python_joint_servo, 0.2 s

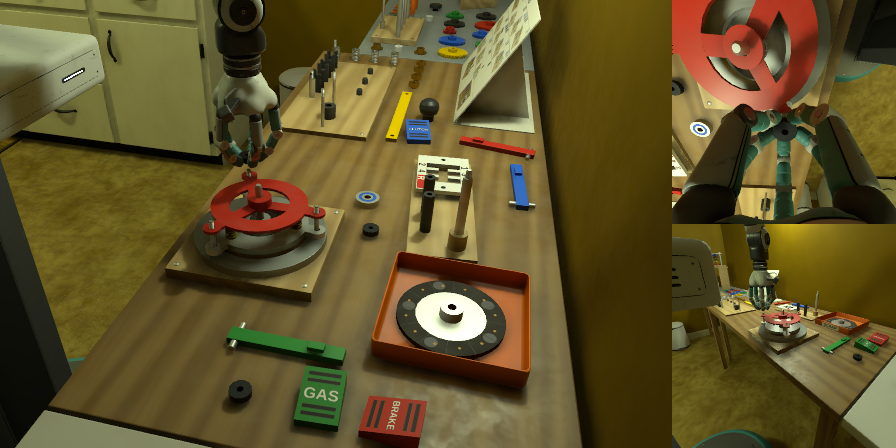R joints -33 26 126 0 28 -99, 407 230 127, 0 0 -100, -68 73 0, 24, tips 0 -19 146, 19 -7 146, 12 16 146, -12 16 146, -18 -5 145. Torso joints 754. Camera 787 -616 613, -21 80 -56, 96 27 2
arm.servo_j([-0.583, 0.462, 2.196, 0.001, 0.485, -1.734])
arm.gripper.move(0.024)
arm.move_thumb(0.000, -0.019, 0.146)
arm.move_index(0.019, -0.007, 0.146)
arm.move_middle(0.012, 0.016, 0.146)
arm.move_ring(-0.012, 0.016, 0.146)
arm.move_little(-0.018, -0.005, 0.145)
torso.move(0.754)

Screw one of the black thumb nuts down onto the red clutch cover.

arm.servo_j([-0.582, 0.499, 2.190, 0.001, 0.453, -1.735])
arm.gripper.move(0.009)
arm.move_thumb(0.000, -0.008, 0.141)
arm.move_index(0.006, -0.002, 0.139)
arm.move_middle(0.003, 0.005, 0.139)
arm.move_ring(-0.003, 0.004, 0.138)
arm.move_little(-0.008, -0.004, 0.140)
